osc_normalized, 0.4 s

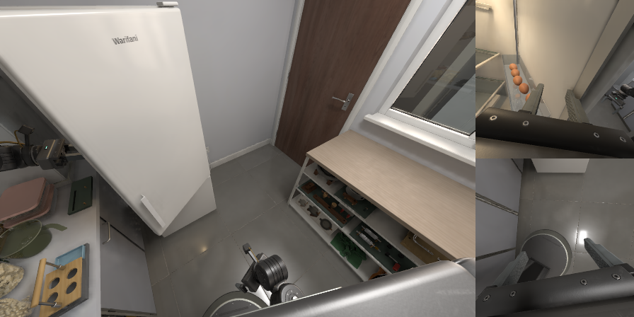R 262 -82 202, 23 26 -94, 64 -76 -5, 110. L 664 426 591, 31 -91 -26, -95 -32 0, 43. Base. Camera 131 -15 975, 70 -14 -70, -19 -98 0

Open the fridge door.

[0.000, 0.000, 0.000, 0.000, 0.000, 0.000, -1.00, -0.073, -0.082, 0.002, 0.000, 0.000, 0.000, 0.20, 0.000, 0.000, 0.000]
